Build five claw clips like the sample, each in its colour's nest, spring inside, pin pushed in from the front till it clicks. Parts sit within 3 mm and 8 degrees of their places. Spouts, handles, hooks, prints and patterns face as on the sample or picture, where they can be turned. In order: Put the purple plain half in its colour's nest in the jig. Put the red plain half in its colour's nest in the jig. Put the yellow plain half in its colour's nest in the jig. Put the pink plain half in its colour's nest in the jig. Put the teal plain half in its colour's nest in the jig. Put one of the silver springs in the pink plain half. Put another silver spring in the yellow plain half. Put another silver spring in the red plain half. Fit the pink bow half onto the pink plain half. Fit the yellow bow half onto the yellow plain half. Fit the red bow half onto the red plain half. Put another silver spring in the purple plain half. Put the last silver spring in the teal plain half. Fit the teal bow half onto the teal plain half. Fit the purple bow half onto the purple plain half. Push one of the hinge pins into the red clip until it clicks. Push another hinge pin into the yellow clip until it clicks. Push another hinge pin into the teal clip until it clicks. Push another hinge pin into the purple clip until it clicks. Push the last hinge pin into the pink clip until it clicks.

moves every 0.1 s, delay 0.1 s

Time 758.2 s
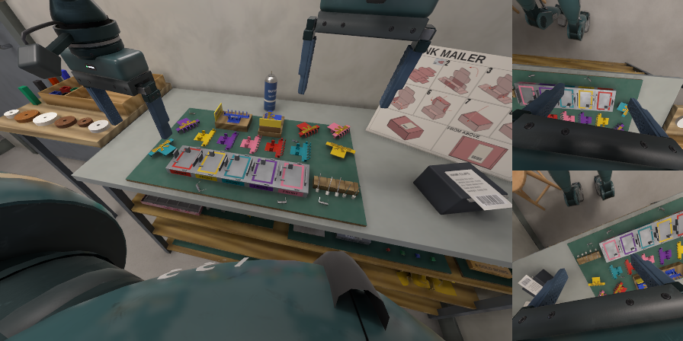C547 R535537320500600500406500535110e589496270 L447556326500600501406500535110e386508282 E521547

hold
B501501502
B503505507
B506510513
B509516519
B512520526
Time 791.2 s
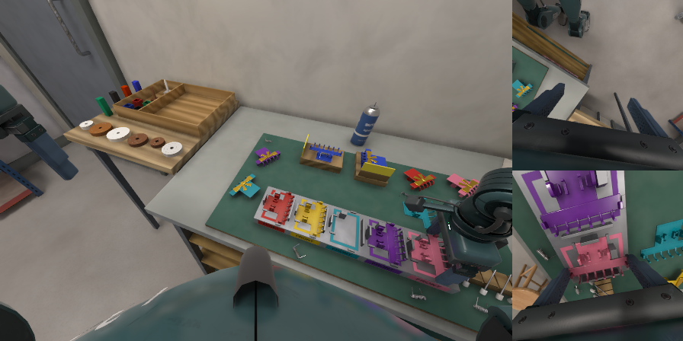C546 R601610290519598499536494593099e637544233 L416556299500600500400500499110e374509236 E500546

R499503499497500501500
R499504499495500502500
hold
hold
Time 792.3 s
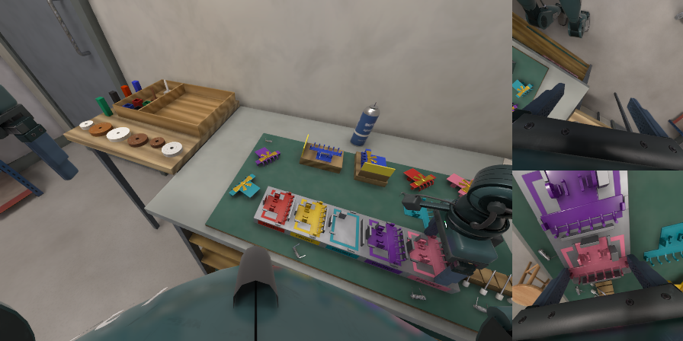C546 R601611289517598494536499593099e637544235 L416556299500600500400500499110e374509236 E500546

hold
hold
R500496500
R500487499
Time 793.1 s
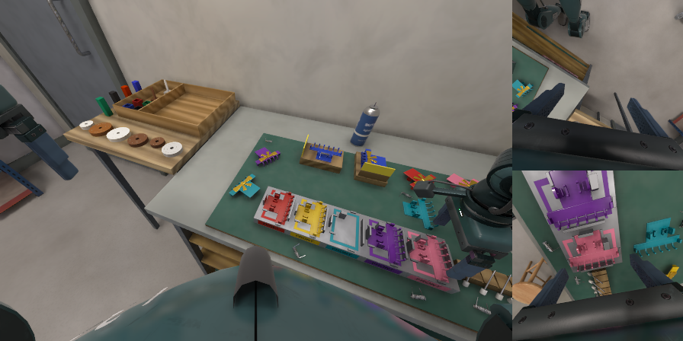C546 R603600293515599495536499593107e637544234 L416556299500600501400500499110e374509236 E500546

R524497541502499506500
R528503548502500507500
R528510547503500507500
R523521539503500506500
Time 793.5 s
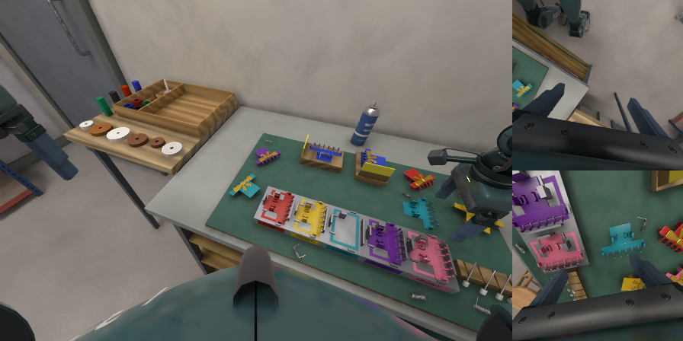C546 R614601312504600498536500593107e637540243 L416556299500600500400500499110e374509236 E500546

R517528528502500504500
R509525515
R504517506
R501508501
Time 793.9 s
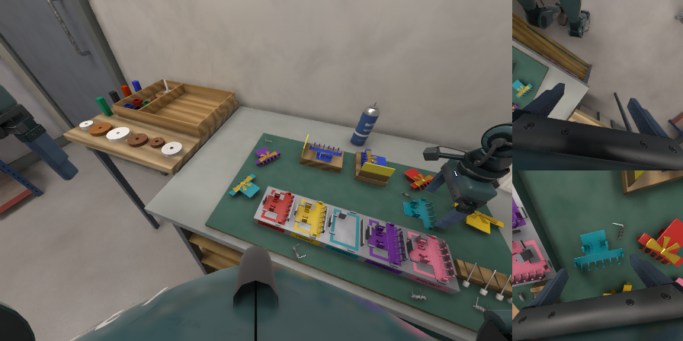C546 R619610320500600499536500593107e636539250 L416556299500600501400500499110e374509236 E500546

hold
hold
hold
R500506500500500501500
R500512500
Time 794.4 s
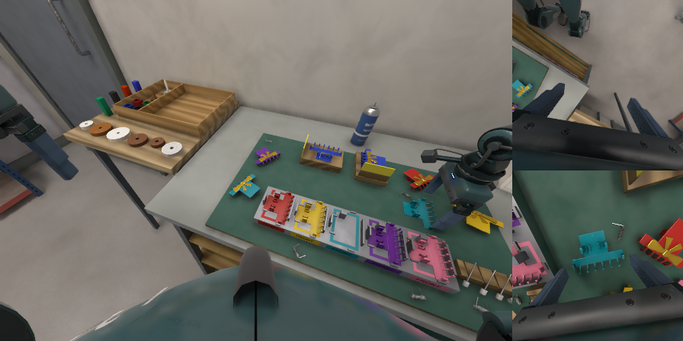C546 R619611321501600500536500593107e636539250 L416556299500600500400500499110e374509236 E500546

R500514500
R500511500e498498503
R500507500e499498502
R500503500500500500492e499498500
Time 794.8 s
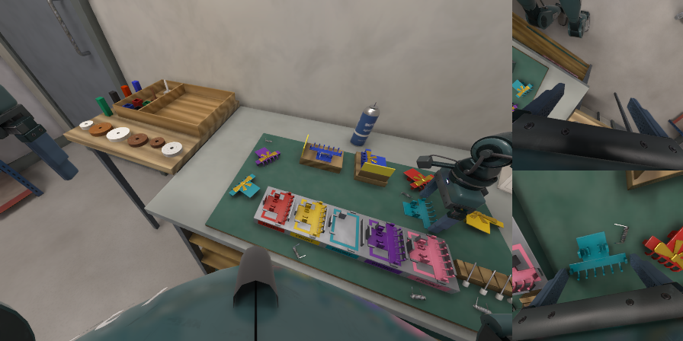C546 R619617320500600500536500593107e635539251 L416556299500600501400500499110e374509236 E500546

R500501500
R500501500500500500492
R500501500500500500492
hold
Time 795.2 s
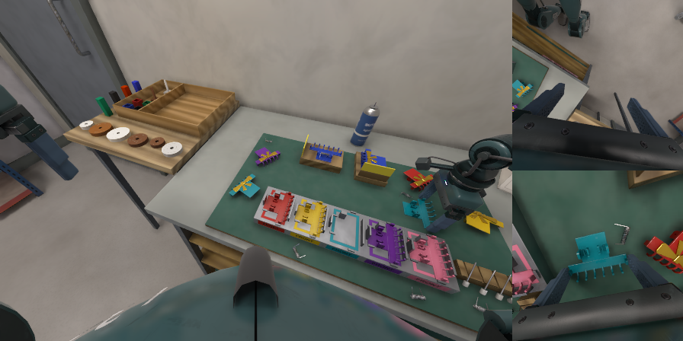C546 R619617321500600500536500593099e635539251 L416556299500600500400500499110e374509236 E500546

R500501500500500500492
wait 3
R499492499
R496482499
R488470497
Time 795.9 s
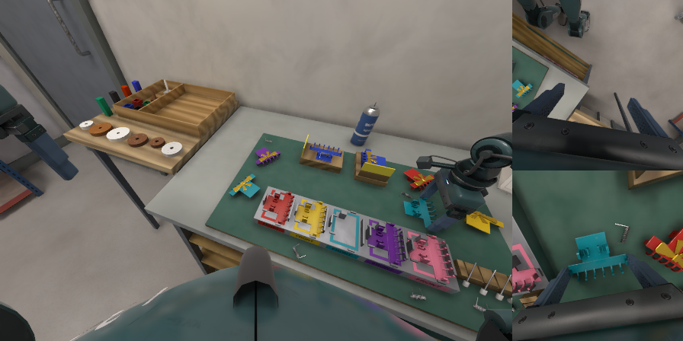C546 R618614320500600500536500593099e635539251 L416556299500600500400500499110e374509236 E500546

R478463494501500500500
R465465491
R455473488501500499500
R449485486
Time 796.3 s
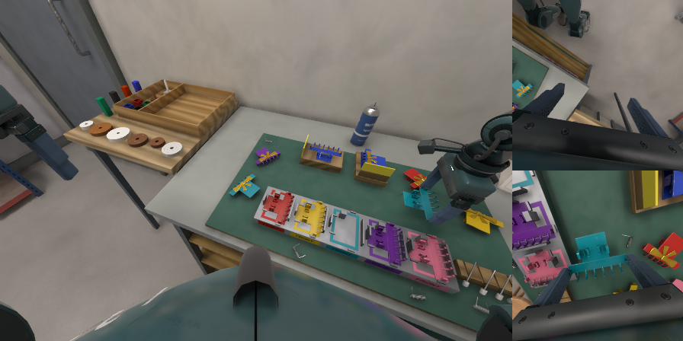C546 R604599316501600502536498593099e636538248 L416556299500600500400500499110e374509236 E500546

R446495485501500500500
R445500485e495489520
R446500485501500501500
R448500486501500500500
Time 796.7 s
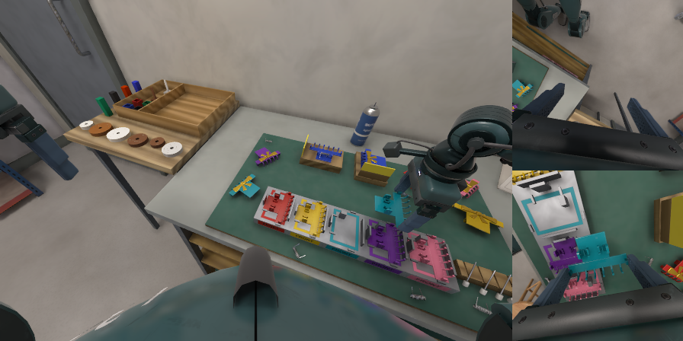C546 R581598310502600503536496593099e634534257 L416556299500600500400500499110e374509236 E500546

R451502487
R461506489
R472511492501500501500e488494523
R484513496
